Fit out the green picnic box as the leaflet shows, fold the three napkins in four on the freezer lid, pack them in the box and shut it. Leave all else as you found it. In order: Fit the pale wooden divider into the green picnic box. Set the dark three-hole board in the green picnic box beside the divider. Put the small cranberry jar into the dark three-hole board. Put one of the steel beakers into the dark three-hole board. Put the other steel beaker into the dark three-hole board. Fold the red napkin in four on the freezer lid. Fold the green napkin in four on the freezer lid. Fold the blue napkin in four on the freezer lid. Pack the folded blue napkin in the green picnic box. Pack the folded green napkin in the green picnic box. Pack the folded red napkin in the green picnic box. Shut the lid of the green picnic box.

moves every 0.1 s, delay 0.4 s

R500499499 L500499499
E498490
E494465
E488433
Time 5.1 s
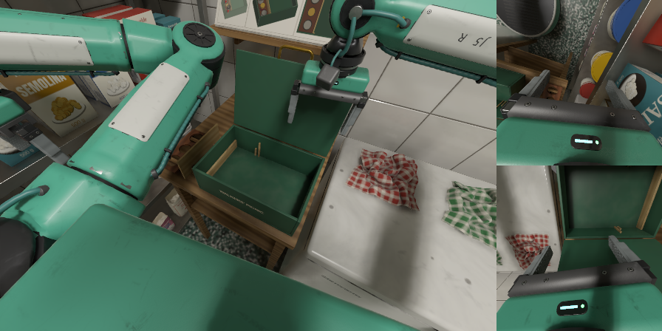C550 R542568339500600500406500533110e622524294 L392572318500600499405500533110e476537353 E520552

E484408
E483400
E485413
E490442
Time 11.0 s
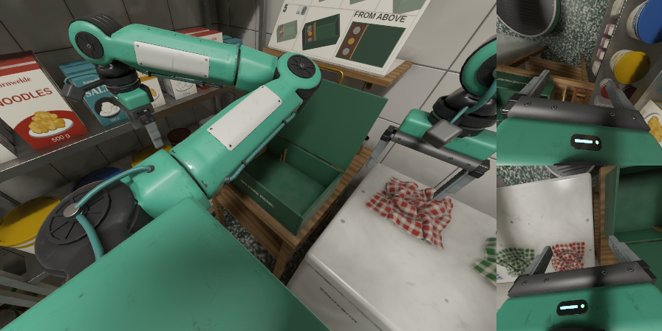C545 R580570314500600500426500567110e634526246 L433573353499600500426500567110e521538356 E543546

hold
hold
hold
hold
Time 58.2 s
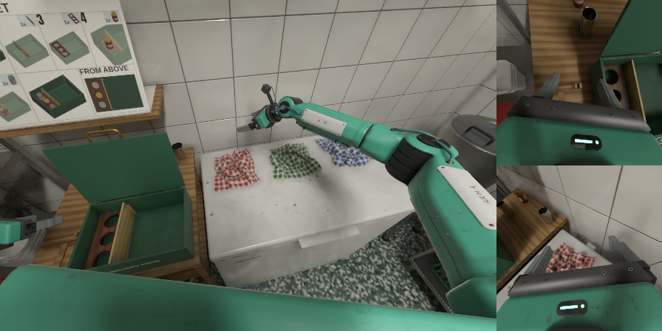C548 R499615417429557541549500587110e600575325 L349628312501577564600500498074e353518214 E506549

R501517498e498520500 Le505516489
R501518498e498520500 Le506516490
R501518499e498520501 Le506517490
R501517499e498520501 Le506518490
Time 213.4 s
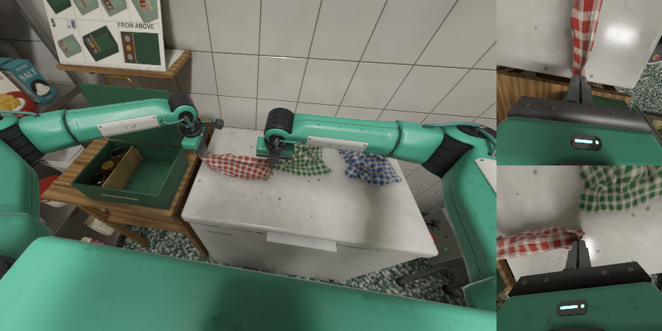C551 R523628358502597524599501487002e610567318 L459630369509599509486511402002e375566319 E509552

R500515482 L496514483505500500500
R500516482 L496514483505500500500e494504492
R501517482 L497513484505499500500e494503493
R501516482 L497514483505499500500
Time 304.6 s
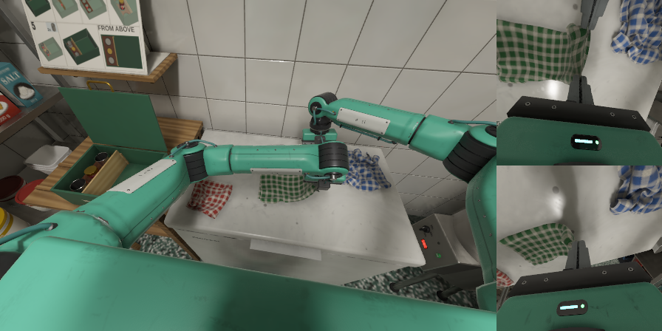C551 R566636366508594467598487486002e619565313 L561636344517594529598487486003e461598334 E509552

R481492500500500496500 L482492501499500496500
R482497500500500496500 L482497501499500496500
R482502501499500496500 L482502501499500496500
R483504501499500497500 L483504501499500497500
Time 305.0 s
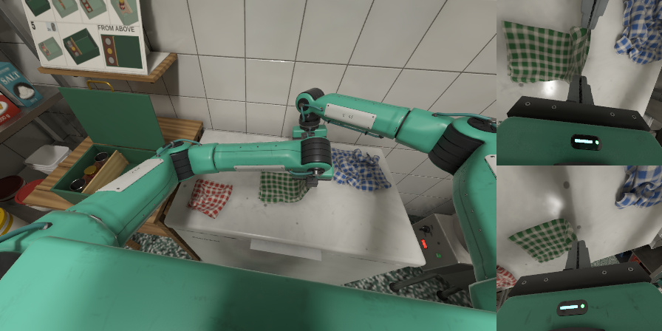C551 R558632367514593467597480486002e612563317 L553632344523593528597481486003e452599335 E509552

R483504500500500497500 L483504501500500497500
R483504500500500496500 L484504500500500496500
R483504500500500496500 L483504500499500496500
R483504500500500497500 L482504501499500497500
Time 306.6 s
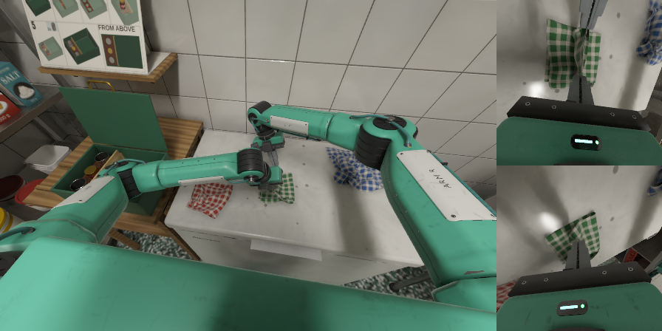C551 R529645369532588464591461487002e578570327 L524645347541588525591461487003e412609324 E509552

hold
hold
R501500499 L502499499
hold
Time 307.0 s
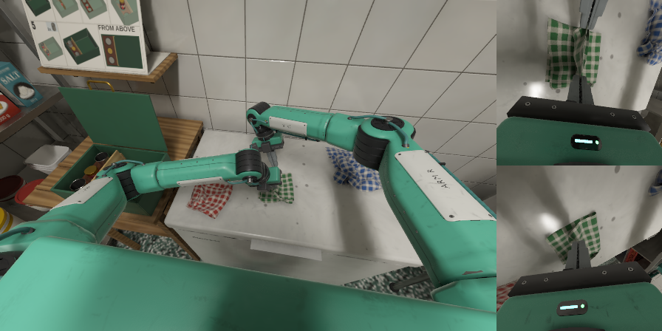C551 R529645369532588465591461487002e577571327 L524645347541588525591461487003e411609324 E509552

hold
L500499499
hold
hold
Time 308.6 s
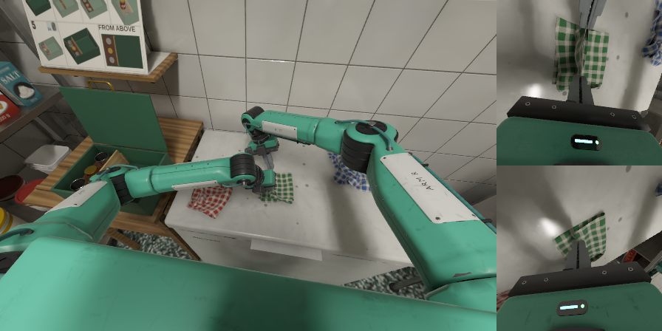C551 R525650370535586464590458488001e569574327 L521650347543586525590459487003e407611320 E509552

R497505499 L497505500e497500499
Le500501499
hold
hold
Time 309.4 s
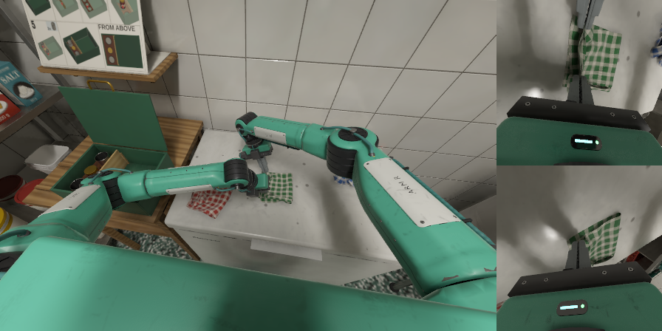C551 R521656370536586464590458487001e563578326 L517655347544586525590457487003e402611318 E509552

R497500499 L497501497500500499500
R496501499500500499500 L495501497
R497501500 L495500497499500499500
R499500500
R500499499
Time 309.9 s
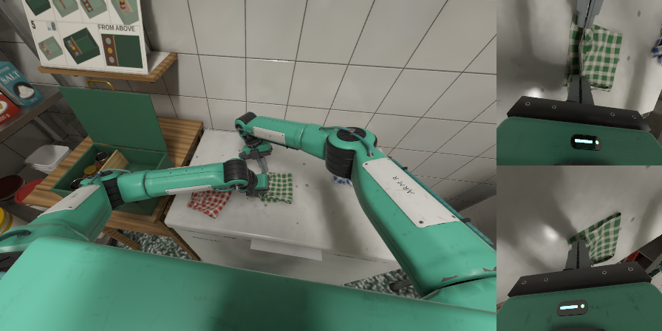C551 R520656370536586464589457488001e562578326 L516656347544586525590457487003e401611317 E509552

hold
hold
hold
R501499499500500499516 L500499498501500500515
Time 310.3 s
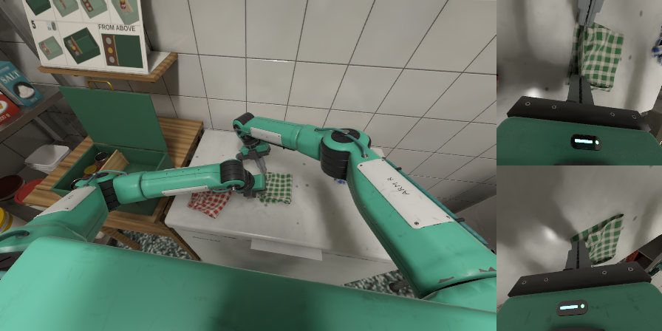C551 R519656371537585463589456488002e559579326 L514656347546586525589456488003e399611316 E509552

hold
L501500499500500500500
hold
L501499499
hold
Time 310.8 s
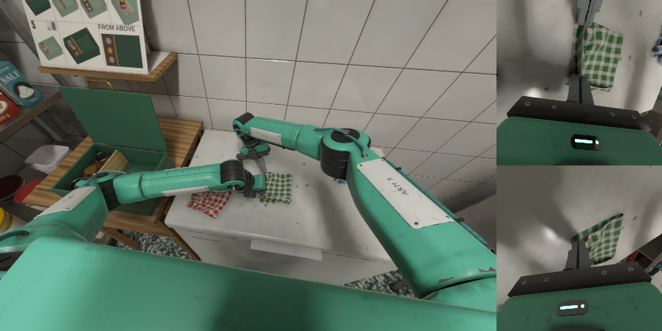C551 R519656371537585463589456487002e558579326 L514656347546586525589456488003e399611316 E509552

hold
hold
hold
hold
R502499498
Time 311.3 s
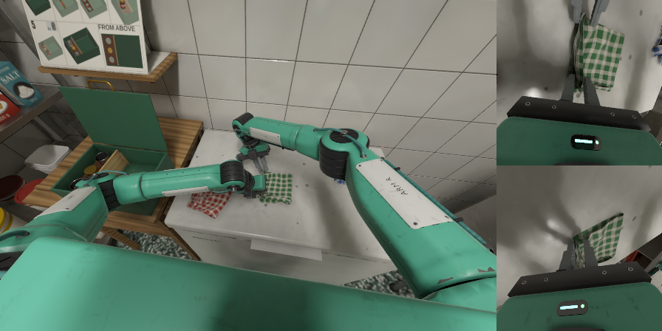C551 R519656371538585463589456488018e558579326 L514656346546585525589456487018e399611316 E509552

hold
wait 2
R499493499501500502500 L498493499500500501500
R497487500 L496488498500500502500
R496485501500500502500 L496486498501500502500
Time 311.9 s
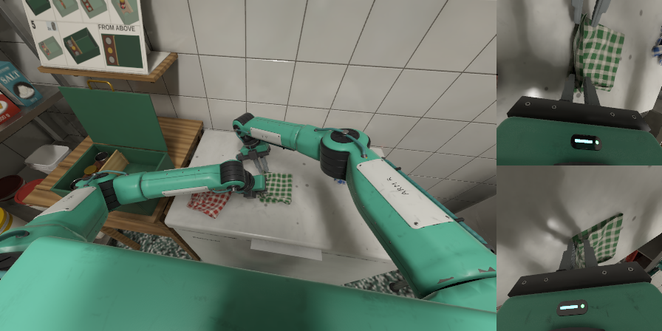C551 R519656371537585463589456488018e559579326 L514656346546585525589456487018e399611316 E509552

R496486501500500503500 L496487498501500503500
R498485502501500504500 L497485497501500504500
R501484502501500506500 L499484497501500506500
R502483501501500507500 L500483496501500507500
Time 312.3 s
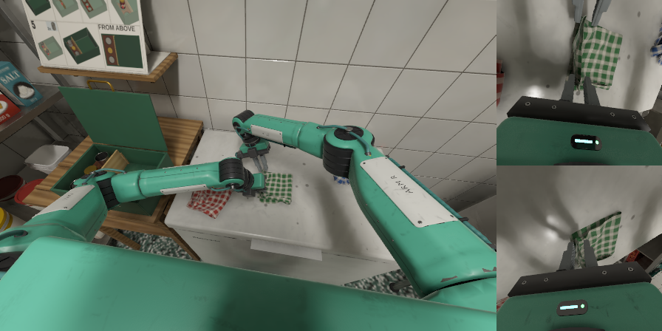C551 R518654371536586464589457487018e560577326 L513654346544586525590457487018e399610317 E509552

R501483501501500507500 L500483496501500507500
R500483502501500507500 L499484496501500507500
R500482502501500507500 L499483496501500507500e512487514
R500482502501500507500 L499483496501500507500
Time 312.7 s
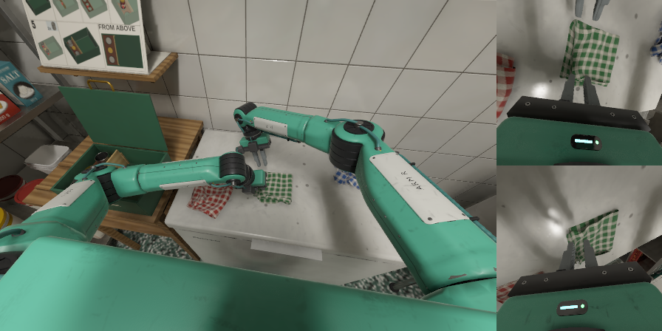C551 R517647372529589465593464487018e564573327 L512646345538589526592464487018e400607319 E509552

R502484501501500506500 L499484496501500507500
R501490500 L500490497
hold
hold
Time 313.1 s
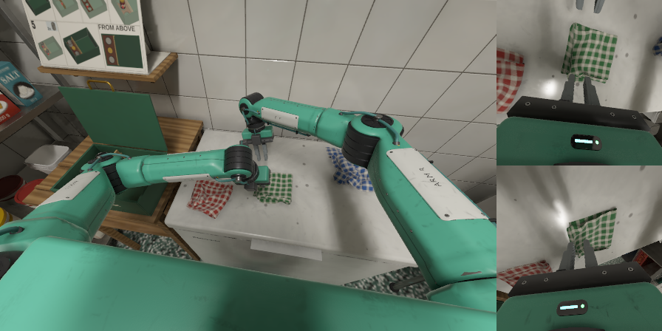C551 R517639374520592466596475487018e570570328 L511639344529592527596474487018e405603325 E509552

hold
B500499500
B500493500
R501499498500500501500 B500481500
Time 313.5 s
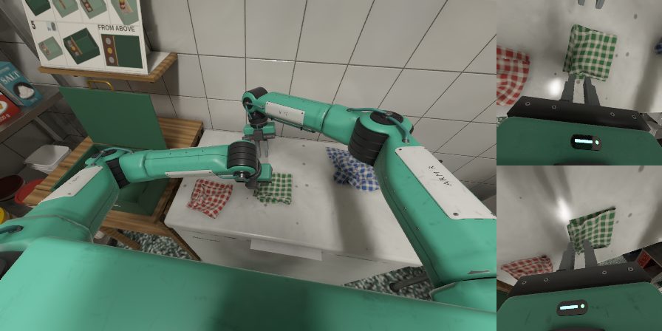C551 R517636374516593467597479487018e573568328 L511636343524593528597479486018e407600328 E509552

R503499498 B501467499
B501456499
B501447499
B501442499
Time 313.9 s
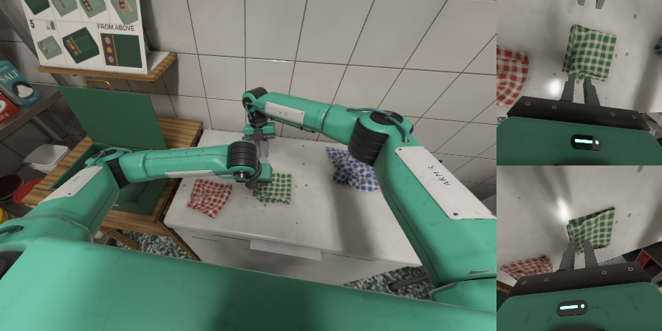C551 R517636374516593467597478487018e574568328 L512636343525593528597478487018e408600328 E509552

B501440499
B501441499
B501446499
B501453499
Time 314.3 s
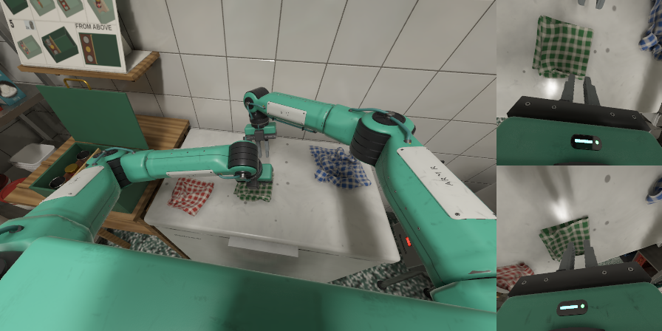C551 R517636374515593466597479487018e571568328 L512636343524593528597479486018e405600328 E509552

B501463499
B501476499
B500489500
hold
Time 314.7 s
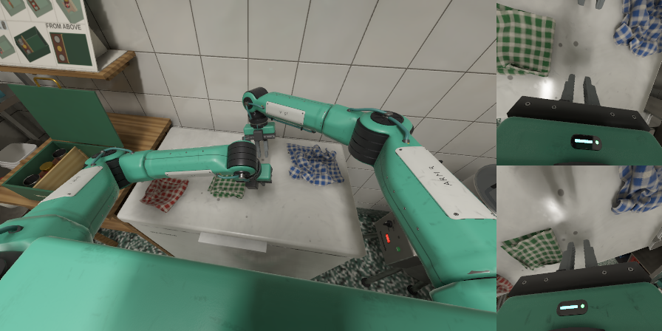C551 R516636374515593467597479487018e570568329 L511636343524593528597479487018e404600328 E509552

hold
hold
hold
hold
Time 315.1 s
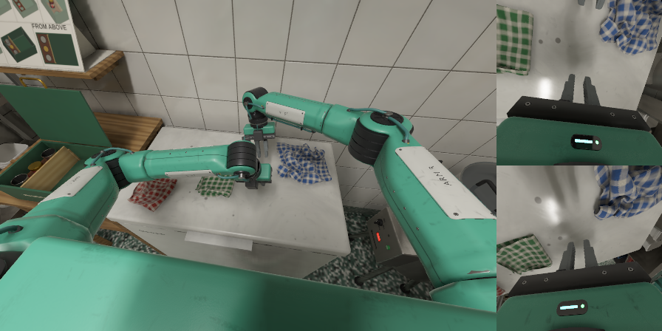C551 R516636374515593466597480487018e572568328 L510636343524593528597479487018e406600328 E509552

hold
hold
hold
hold
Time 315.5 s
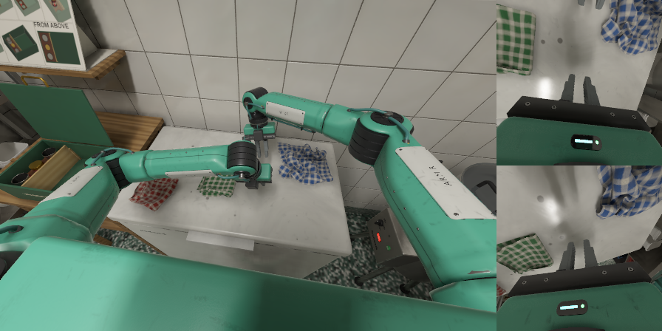C551 R517636374515593466597479487018e574568328 L511636343524593528597479486018e407600328 E509552

R507499503502500501520 L503500500500506503516
R514498508504500502500 L506501501499513506500
R517498510505499503500 L507501502499515507500
R516498510505499503500 L507500501500515506500
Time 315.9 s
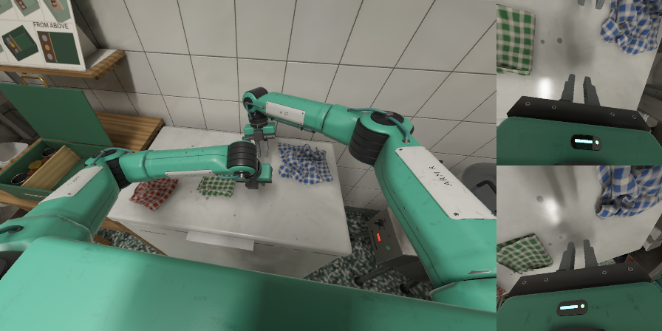C551 R517636374515593466597479487018e574568328 L511636343524593528597479486018e408600328 E509552

R515498509505499502500 L506500501500515506500
R515498510505500502500 L505500501499515507500
R515498510505500502500 L506501501499515507500
R515498510505499502500 L506501502499515506500
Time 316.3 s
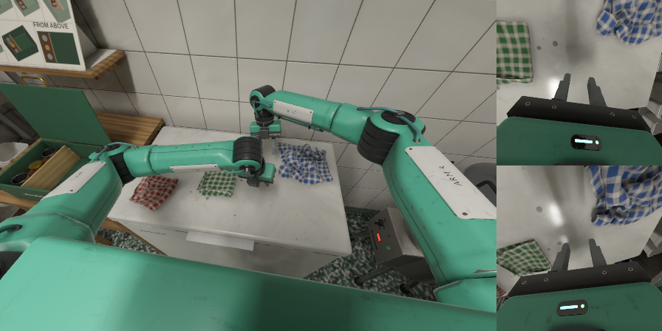C551 R522636378513595472598483486038e578567328 L513637344521595522594486469034e410598330 E509552

R515498509505499502500 L506500502499515506500
R515498509505500503500 L506500502500515507500
R515497509505500503500 L505501502500515507500
R515498510505499502500 L505500501499515506500
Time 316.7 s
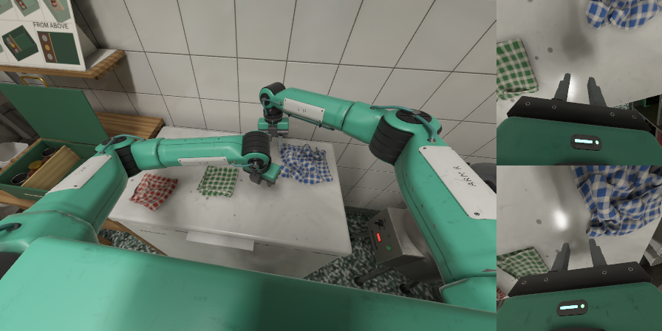C551 R528635383510597479598487486038e585566327 L516637345516597516585495448034e415594334 E509552

R515498510505499502500 L505500502499514506500
R514498510505500502500 L505501502499514507500
R514497510506500502500 L505500502499515507500
R515497510506499502500 L505500502500515506500
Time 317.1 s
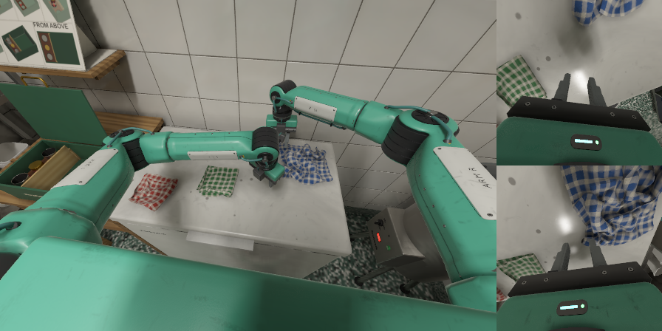C551 R535634388506599487599492486038e591565325 L518638347509599512571502430034e421590337 E509552

R515497509505499503500 L505500502500515506500
R514498509504500502500 L505500503499515506500
R511499508504500501500 L505502505500516505500
R508500506503500501500 L505504506501517503500
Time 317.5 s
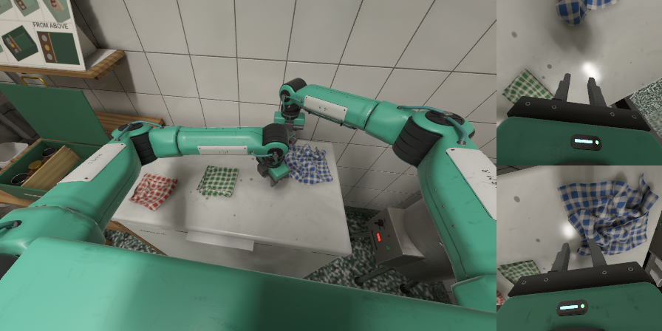C551 R540634392503600494599496486038e597565324 L520638348503600509555506417034e427586340 E509552

R507501505503500501500 L505504507500517502500
R507501505 L504504507500517501500
R507501505502499500500 L505504507501517501500
R507500505503499501500 L505504507501517502500
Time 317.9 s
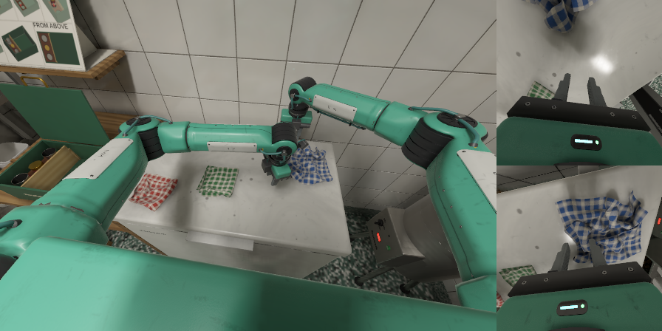C551 R547634397500600501599500487038e601564322 L522639350496600509530510405034e432583342 E509552

R508500505503500501500 L505504507500517502500
R508501504 L505504507500517502500
R507501505502500500500 L505504507501517502500
R507501505503500500500 L504504507501517502500
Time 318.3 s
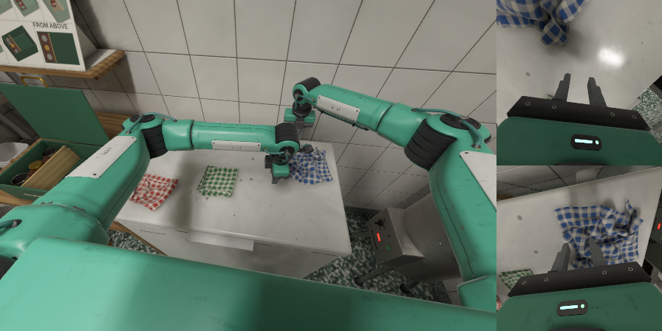C551 R550635400499600505599502488038e603565322 L525642354496599510503510401034e435581342 E509552

R507501505503500501500 L504504507500517502500
R507500504503500501500 L505504508500517501500
R507500505503500500500 L505504507500517501500
R507501505502500500500 L505504507501517502500
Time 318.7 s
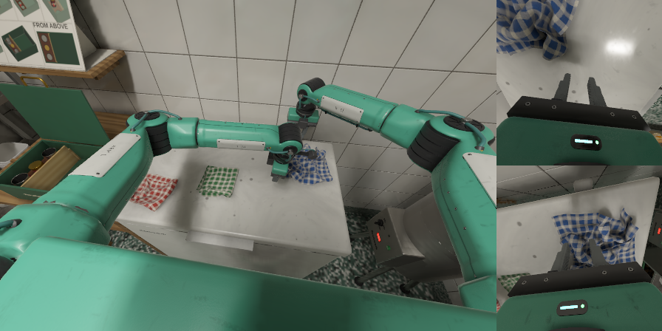C551 R553635403498600507599503488038e604566321 L527644357495599512480510403034e438579343 E509552

R507501505502500501500 L505504507501517502500
R507500505503500501500 L505504507500517502500
R508500505503500500500 L505504507500517502500
R507500505503500500500 L504504507500517502500
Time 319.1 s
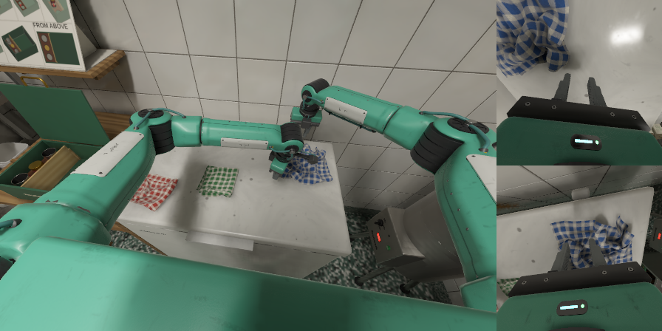C551 R557636406497599512599504488038e606566320 L529646361496599513452509413034e440578343 E509552

R507500505 L504504507500517501500
R506500504502500501500 L505503507501516501500
R503500502 L503501503501510501500
R501499500 L500500500
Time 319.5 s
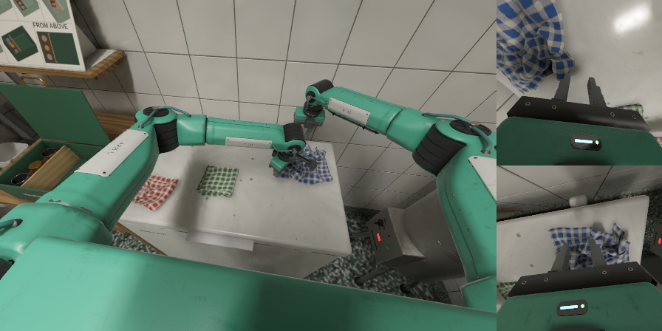C551 R560637409496599516599506488038e607567319 L532648365496599514430508429034e444577344 E509552

hold
hold
hold
hold
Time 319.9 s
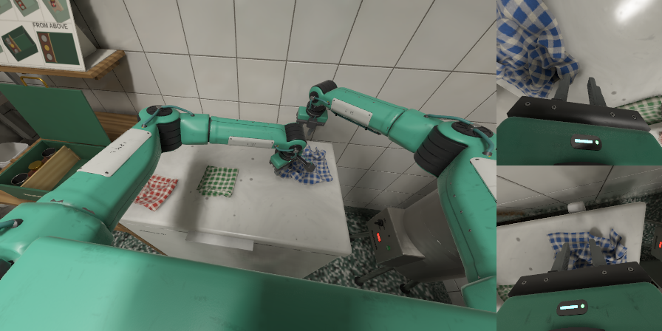C551 R563637410495598518599507488038e608567319 L533650368497599516418507444034e446576344 E509552

R498499499
R497499499 L499499499
hold
hold
L499499499
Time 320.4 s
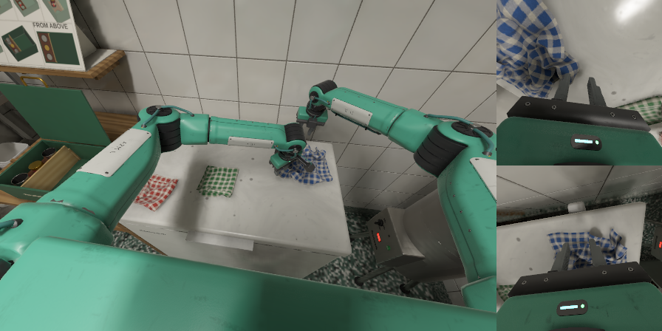C551 R563637411495598518599507488038e608567319 L533650368498599516418507443034e446576344 E509552

hold
L500503500
L501511502
L501514502
L500511501
L499508499
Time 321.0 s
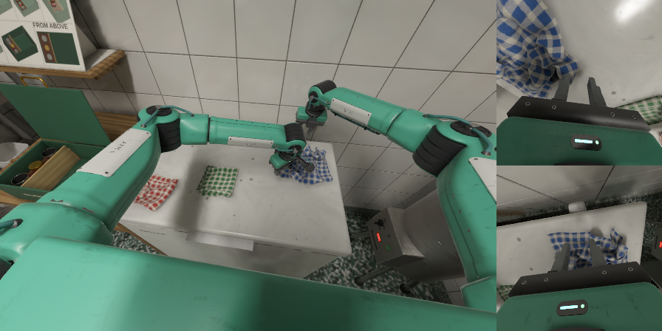C551 R562637411495598518599507488038e608568319 L533650368498599516418507443034e445576344 E509552

L499507498
L500507499
L500507499
L499505499
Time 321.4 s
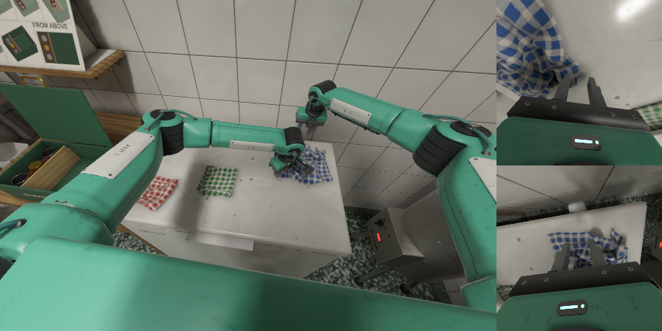C551 R562637411495598518599507488038e608568319 L533655369497599515418507443034e447579343 E509552

L499502499
hold
hold
L500499497
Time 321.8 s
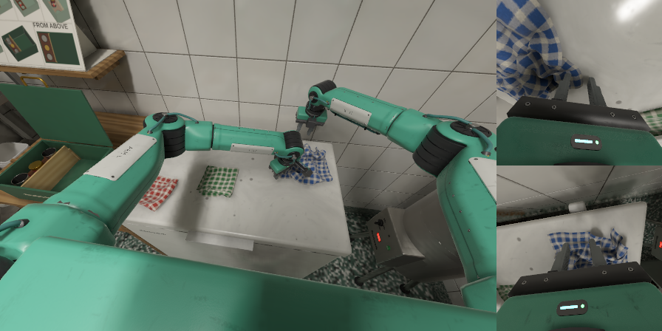C551 R562637411495598518599507488038e608568319 L534658369498599516418507443034e447581343 E509552

L501500496
L501501497
L500502499
L499502499
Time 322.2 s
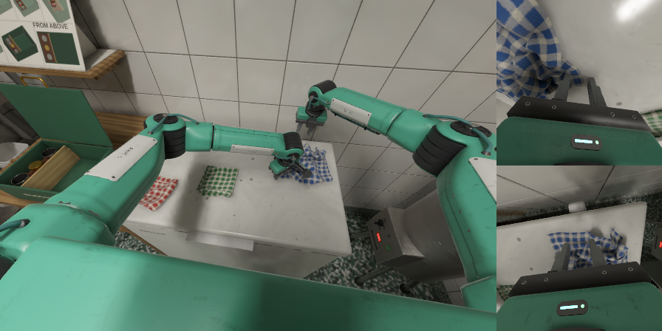C551 R562637411495598518599507488038e608568319 L533660369497599516418507443034e447581342 E509552

L499502499
hold
hold
L499502499500500500497
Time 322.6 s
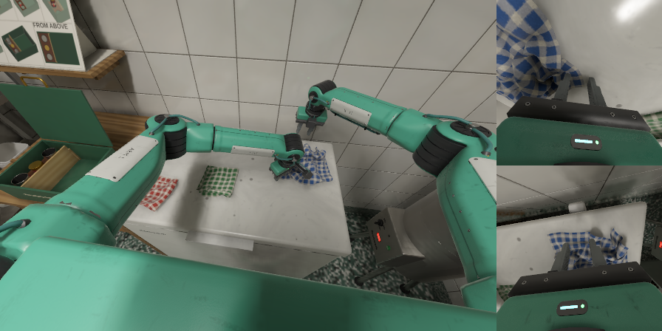C551 R562637411495598518599507488038e608568319 L534660368497599516418507443034e448582342 E509552

hold
L499501499
L500501499500500499497
hold
L500501500500500500497
hold
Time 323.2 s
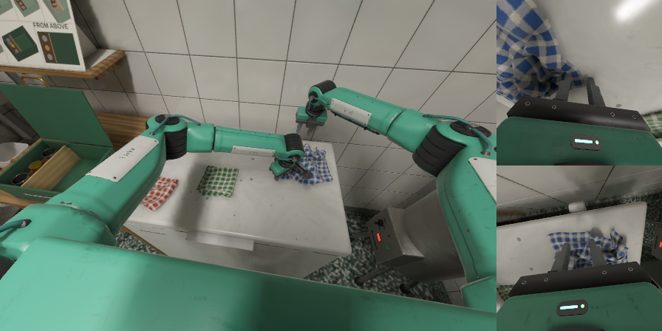C551 R562637411495598518599507488038e608568319 L534661368497599515418506443031e448582342 E509552

L500501500501500499497
hold
L500501499500500499497
hold
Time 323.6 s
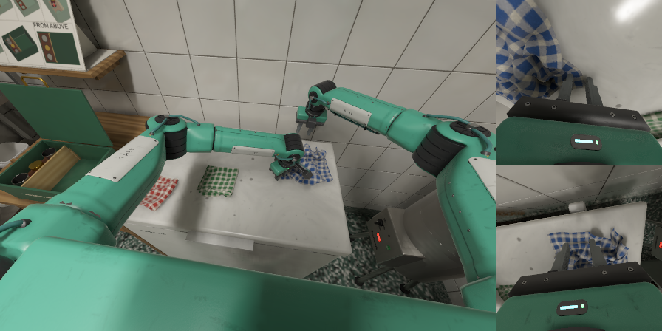C551 R562637411495598518599507488038e608568319 L534661368497599515418506443025e448582342 E509552

L500501499500500500493
L500500499
L500499500501500500495
hold
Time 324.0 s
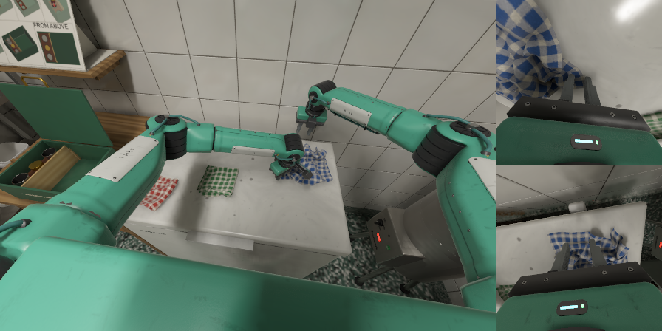C551 R562637411495598518599507488038e608568319 L534661368497599515418507443019e448582342 E509552

L499499499500500499497
hold
hold
hold
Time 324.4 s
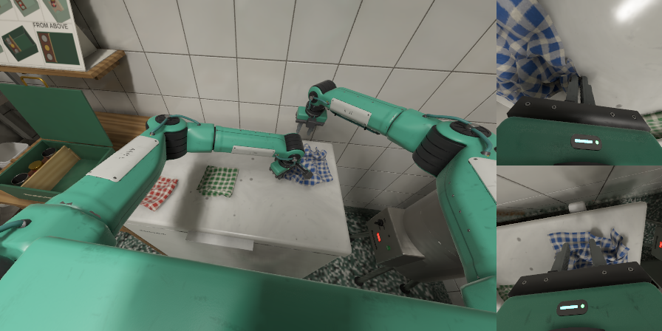C551 R562637411495598518599507488038e608568319 L534661368497599515418506443006e448582342 E509552

L499495499
L499491499
L499493499
L499497499
